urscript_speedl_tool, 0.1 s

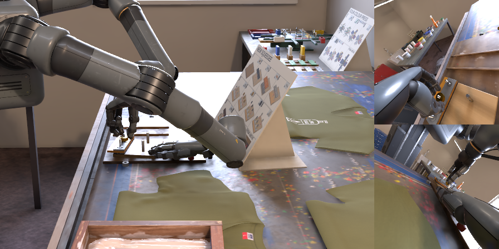R -26 681 1613, -26 95 18, -78 -31 54, 28, tips 58 103 74, 33 143 96, 6 153 101, -22 144 97. L -184 594 1715, -1 100 0, 78 1 -62, 26, tips 17 -26 124, 25 -68 124, 6 -67 125, -13 -40 67. Base. Camera 657, 0 32 95, 100 0 0

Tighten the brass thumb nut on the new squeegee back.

speedl(in_tool([0.000, 0.000, 0.000, 0.00, 0.00, 0.00]), a=5) # right
rq_move(220) # right
set_thumb([0.000, 0.000, 0.000]) # right
set_index([0.011, 0.004, 0.004]) # right
set_middle([0.000, 0.012, 0.000]) # right
set_ring([0.000, 0.000, 0.000]) # right
speedl(in_tool([0.000, 0.000, 0.000, 0.00, 0.00, 0.00]), a=5) # left
rq_move(187) # left
set_thumb([0.000, 0.000, 0.000]) # left
set_index([0.000, 0.000, 0.000]) # left
set_middle([0.000, 0.000, 0.000]) # left
set_ring([0.000, 0.000, 0.000]) # left
set_base([0.000, 0.000, 0.00])
